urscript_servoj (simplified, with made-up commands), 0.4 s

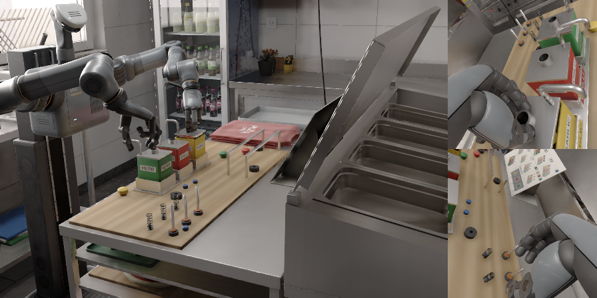R joints 70 84 -50 82 119 -76 -38, 616 -368 244, 0 1 -100, 58 81 1, 36, tips 17 20 123, 26 73 125, 6 73 125, -13 40 66. L joints 81 83 -73 131 91 -47 19, 509 97 162, -2 -2 -100, -63 78 0, 17, tips 16 -31 123, 25 -65 125, 6 -66 123, -14 -42 56. Torso joints 629. Base. Camera 1389 -1451 649, -41 86 -31, 90 43 -2
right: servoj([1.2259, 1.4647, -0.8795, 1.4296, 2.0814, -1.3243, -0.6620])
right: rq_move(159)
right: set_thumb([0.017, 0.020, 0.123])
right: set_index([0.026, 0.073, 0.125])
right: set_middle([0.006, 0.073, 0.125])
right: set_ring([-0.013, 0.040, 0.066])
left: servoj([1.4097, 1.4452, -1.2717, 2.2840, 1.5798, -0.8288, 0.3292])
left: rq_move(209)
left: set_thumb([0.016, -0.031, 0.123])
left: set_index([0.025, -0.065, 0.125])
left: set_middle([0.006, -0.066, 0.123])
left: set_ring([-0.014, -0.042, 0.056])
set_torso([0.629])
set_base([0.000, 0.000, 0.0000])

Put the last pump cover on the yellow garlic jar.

right: servoj([1.2257, 1.4652, -0.8794, 1.4304, 2.0816, -1.3240, -0.6618])
right: set_ring([-0.013, 0.041, 0.066])
left: servoj([1.3925, 1.4425, -1.2820, 2.2883, 1.5518, -0.8134, 0.3365])
left: rq_move(248)
left: set_thumb([0.019, -0.048, 0.118])
left: set_index([0.024, -0.051, 0.121])
left: set_middle([0.006, -0.063, 0.122])
left: set_ring([-0.013, -0.043, 0.056])
